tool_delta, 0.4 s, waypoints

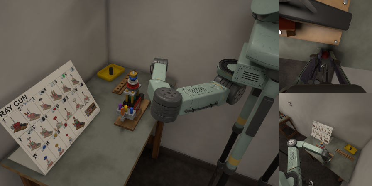R 130 780 923, 0 100 0, 23 0 97, 21. Base. Camera 1571, 4 61 79, 100 -6 0

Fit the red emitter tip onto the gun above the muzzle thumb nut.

R501500352500500500488 B500500500
